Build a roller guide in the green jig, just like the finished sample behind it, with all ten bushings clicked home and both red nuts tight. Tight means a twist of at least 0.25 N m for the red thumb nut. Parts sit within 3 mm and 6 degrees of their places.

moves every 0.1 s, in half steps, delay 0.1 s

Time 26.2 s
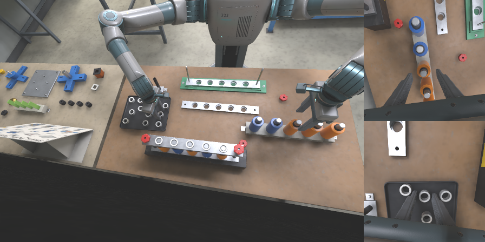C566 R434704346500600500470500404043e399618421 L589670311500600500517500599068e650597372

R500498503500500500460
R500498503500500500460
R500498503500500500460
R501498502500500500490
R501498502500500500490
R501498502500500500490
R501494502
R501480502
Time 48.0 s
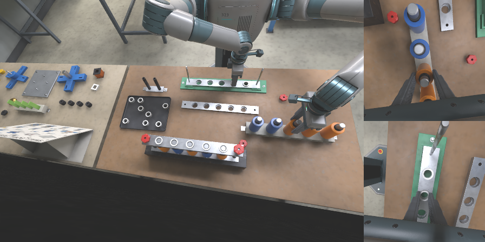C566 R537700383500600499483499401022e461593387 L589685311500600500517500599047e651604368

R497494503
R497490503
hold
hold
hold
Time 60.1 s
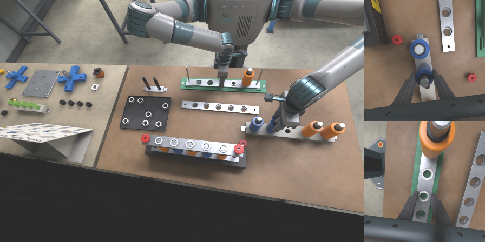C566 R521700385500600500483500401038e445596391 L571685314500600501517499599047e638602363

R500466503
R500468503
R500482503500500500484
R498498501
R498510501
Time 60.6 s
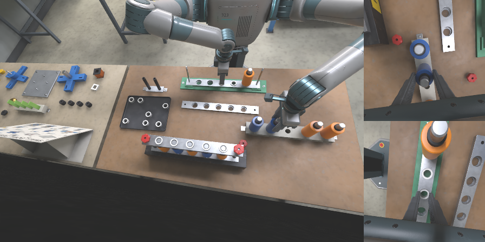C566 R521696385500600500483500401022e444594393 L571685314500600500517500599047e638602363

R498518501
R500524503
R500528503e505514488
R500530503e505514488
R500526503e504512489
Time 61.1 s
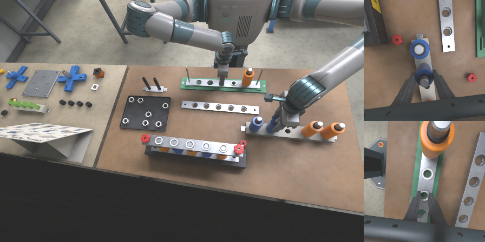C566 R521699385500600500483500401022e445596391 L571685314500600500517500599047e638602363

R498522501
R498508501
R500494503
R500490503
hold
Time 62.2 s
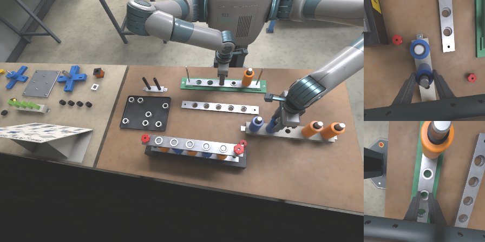C566 R521698385500600500484500401022e444595392 L571685314500600501517499599047e638602364

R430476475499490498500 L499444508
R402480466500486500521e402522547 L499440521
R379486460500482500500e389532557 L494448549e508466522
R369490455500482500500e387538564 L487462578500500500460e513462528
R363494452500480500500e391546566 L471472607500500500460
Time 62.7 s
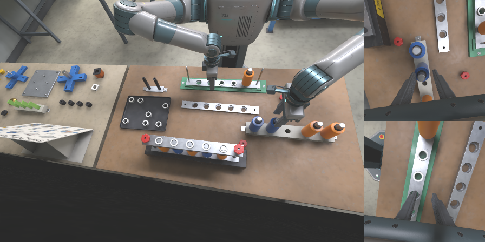C566 R502695378501600500493500400043e425599402 L570675320500600500517500599049e640596368

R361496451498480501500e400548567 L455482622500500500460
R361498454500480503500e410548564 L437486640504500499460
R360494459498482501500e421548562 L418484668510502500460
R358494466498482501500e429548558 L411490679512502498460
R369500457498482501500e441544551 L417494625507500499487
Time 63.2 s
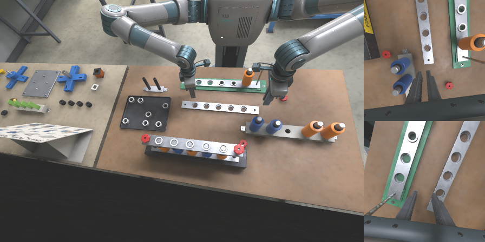C566 R478694369501600500505500400043e409606413 L560673341500600497517503599005e639588372

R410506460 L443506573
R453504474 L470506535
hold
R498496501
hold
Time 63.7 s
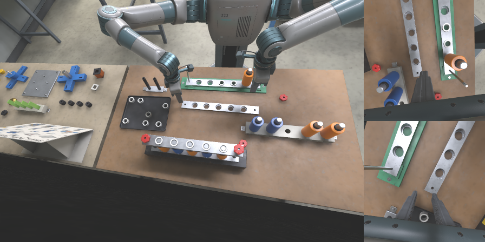C566 R464695364501600500512500401043e402612420 L551673353501600500516500599000e631583373

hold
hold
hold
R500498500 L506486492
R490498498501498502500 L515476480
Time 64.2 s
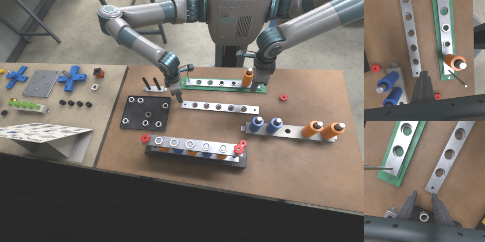C566 R464695364500600500512500401043e402612420 L551673353501600500516500599000e631584373

R456498484501494502500 L527470454
R416500470501488502500 L538472430
R383502459500484500500 L549478405
R368502453498480501500e468532534 L555484393500500500540e520530483
R364504451498480501500e474528529 L561490385500500500540e518534480
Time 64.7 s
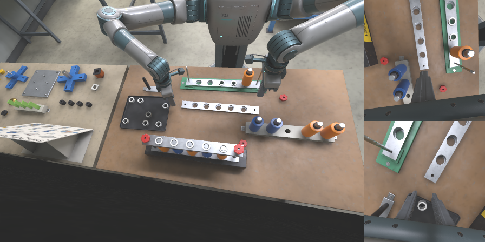C566 R448695358501600501520501402043e397617425 L558668339500600501516499599000e636587372

R365504453498480501500e481526521 L563496384498500501540e511534478
R369506455498482501500e485526513 L560502391497500500538
R376508457498482501500 L554508402
R398512464498486501500 L541514424
R424516474500488503500 L529518447
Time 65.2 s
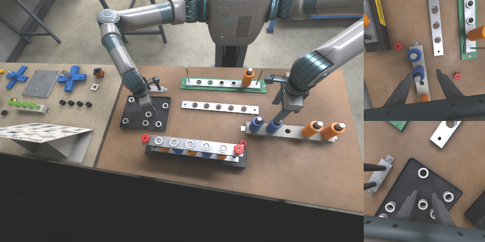C566 R425697349501600500531500405043e394621428 L568668319500600501516499599068e638592369

R455512486 L517514470
hold
R493500498
hold
hold
hold
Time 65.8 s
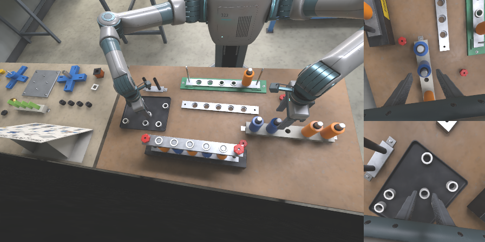C566 R417699347500600500535500406043e393623428 L571670314500600500516500599068e638595367

hold
L504498502
R504496502
L506500501
L503500500
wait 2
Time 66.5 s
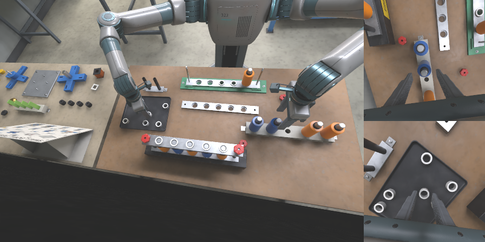C566 R417699347500600500535500406043e393623428 L571671314500600500516500599068e638596367

hold
L501516502501500502500
L500534503
L500558503
L500570503
L503568503
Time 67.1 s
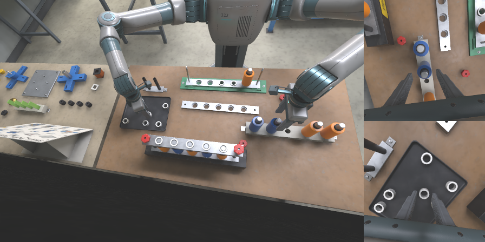C566 R417699347500600500535500406043e393623428 L571675314500600500516500599068e638598366

L503554503e497522487
L503534503
hold
hold
hold
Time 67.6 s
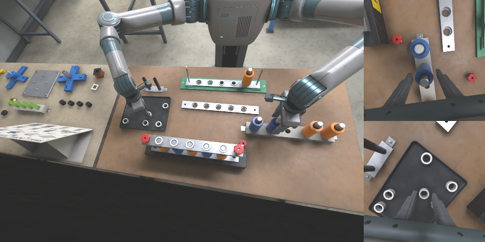C566 R417699347500600500535500406043e393623428 L571685314500600500516500599068e639602364

hold
L501498502500500500460
L501498502500500500460
L501498502500500500460
L501498502500500500490
L501498502500500500490
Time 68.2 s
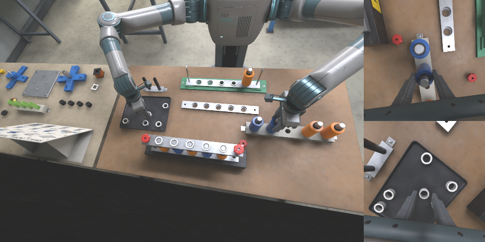C566 R417699347500600500535500406043e393623428 L571685314500600501516499599047e638602364

L501498502500500500490
L501488502
L501468502
L502450506
L503442513
L502446534
L495456563
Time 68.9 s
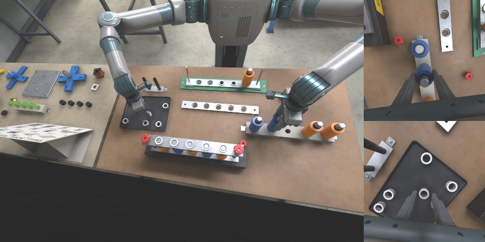C566 R417699346500600500535500406043e393623428 L571680314500600501516499599047e639599365

L482464592e514462530
L465474614e506460529
L449480624e489458525
L435488626e476460518
L427492625e459460513
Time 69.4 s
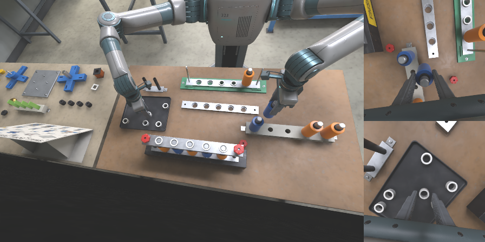C566 R417699347500600500535500406043e393623428 L566673331500600500516500599047e641592371

L420494623e445460509
L413496621e434460508
L412498619e425460507
L412500619e418462508
L414502620e415462510
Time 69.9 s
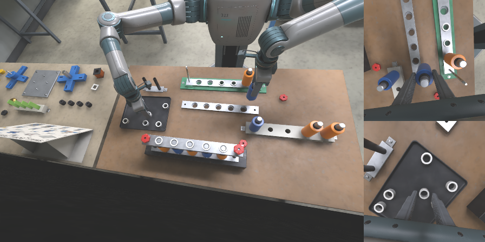C566 R417699347500600500535500406043e393623428 L548673357500600500516500599047e627581374

L426504618e421464514
L445508613e433468516
L468512596e453474515
L491516574
L504516549
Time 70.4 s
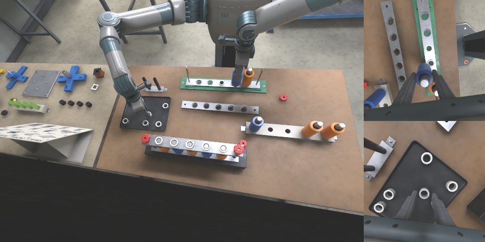C566 R417699347500600500535500406043e393623428 L536674377500600500516500599047e616575377

hold
hold
L504500505
hold
L503498503
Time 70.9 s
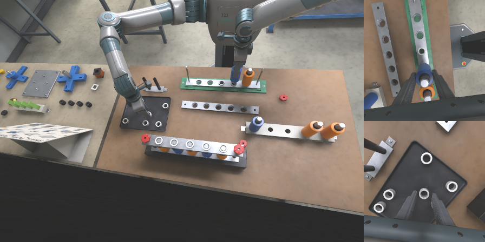C566 R417699347500600500535500406043e393623428 L537676383500600501516499599047e614574378

hold
R501504502 L501500502
R501514502499500498500 L500506503500500503500
R500524503 L500510503
R501528502 L501512502
R503522503 L501514502
R503514503 L501516502
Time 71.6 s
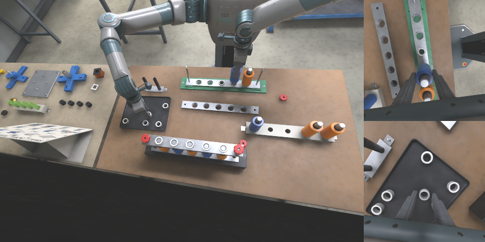C566 R417702347500600500535500406043e393625428 L536678383499600501516500599047e614575377

R503506503498500501460 L501518502
R501500502498500501460 L503520503
R501498502500500500490 L503518503
R503498500500500500490 L503514503
R503498500500500500490 L501510502
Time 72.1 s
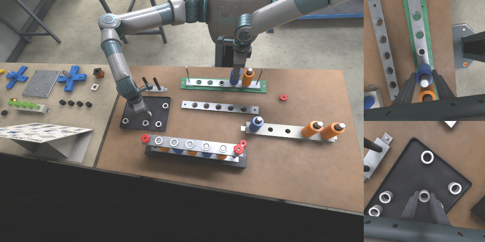C566 R417704347500600500535500406031e392626428 L536682383499600500516500599047e613576376

hold
hold
R501498502
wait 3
L503500503
hold
hold
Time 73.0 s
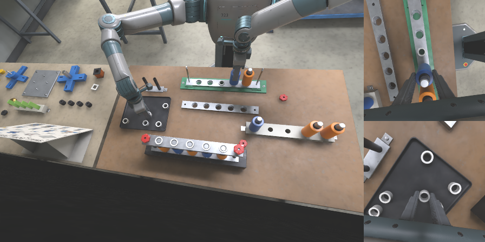C566 R417704347500600500535500406031e392626428 L536683383499600500516500599047e612577375

R501480502 L503500503501500502521
R504462502 L501498502
R515450506500502500500e507476499
R531452516503506500500 L501490502
R561458530503512500500 L503472503
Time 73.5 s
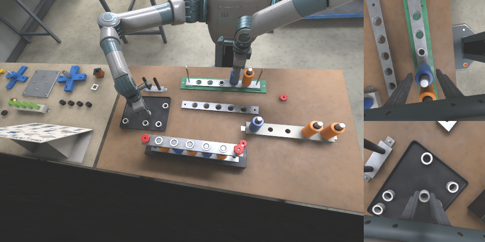C566 R418699347500600500534499406031e393624428 L536683383499600501516499599068e613577375

R588466541504516499500 L503450503e514484517
R611474554504518499500 L504428502e522478523
R625482561507520499500 L506416501e527478527
R630486564507522499500 L514426489e534488519
R633490564507522499500 L527444476
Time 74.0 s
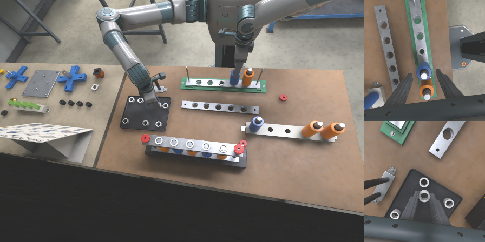C566 R436694356500600502524502403031e394619428 L537672383498600501516500599068e616574379

R635494563507522499500e530468467 L552464450
R636496564507522499500e536464462 L574478426
R636498564507522499500e541462456 L592488407
R637498566507522499500e547464451 L602494398499500498500
R636500564507522499500e554464446 L606498392
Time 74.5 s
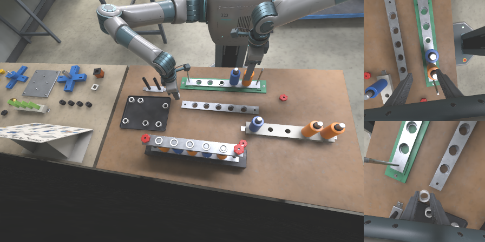C566 R465693369500600507507506400031e402610420 L550666368498600501516499599068e634578379

R634500566507522499500e561462442 L607500391
R634502566507522499500e570462437 L607500391
R633504564507522499500e576462435 L607502391
R629506562507522499500e583464434 L607504391
R621510559507520499500e584470436 L607504391
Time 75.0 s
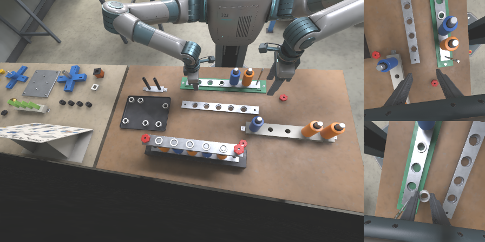C566 R491693381501599511492511401031e417602408 L571666347498600501516499599068e650589378

R599514548506516498500e574480445 L607504391
R575518537504512499500 L607504391497500497500
R546514522503508497500 L604506391
R523508512 L604506391e522538489
L601510393e515536487
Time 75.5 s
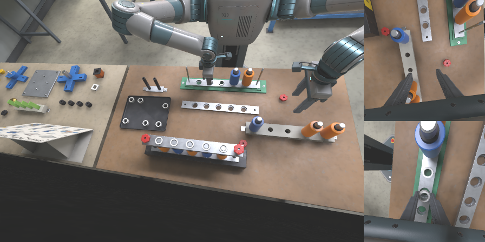C566 R505696388502599513484513402031e427599401 L590667327499600501517499599068e658596378

L596510400e509532485
L579514417
L559516439
L535512464
hold
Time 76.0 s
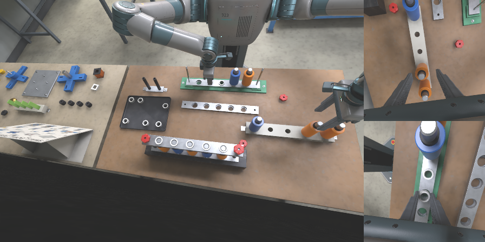C566 R506696388502599514484514402031e428599400 L607670310499600501517499599068e661602376

hold
L500498500
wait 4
R497500503 L494496502
hold
hold
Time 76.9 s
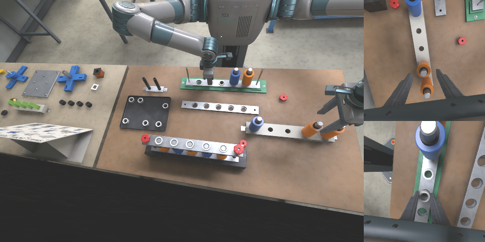C566 R505696388502599514484514402031e428599400 L608671308499600500517500599068e661603375

hold
hold
R500506503497500500500 L500516500
R498512504 L500534500
R497514503 L502558499
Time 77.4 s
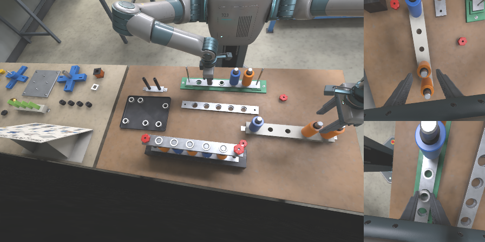C566 R505697388502599513484513402031e427599400 L607672308499600500517500599068e661603375

R498510501 L500570500
R499506498 L501566502
R497502497 L500554503e500518490
R497500497498500501500 L500532503e496510493
R497500497496500501500 L498516504499500498460
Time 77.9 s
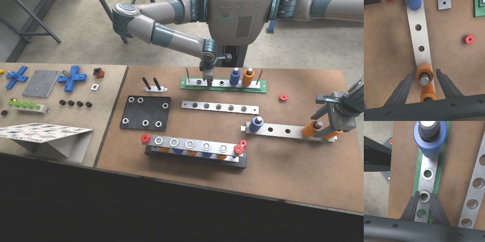C566 R505699388502599513484513402031e427600400 L608684307499600500517500599068e662608373

R499502498488500502500 L497504503499500498460
R497506500481500502500 L498500501499500498460
R498508501478500505500 L498500501500500500490
R498508501480500504500 L498500501500500500490
R498506501 L498500501500500500490
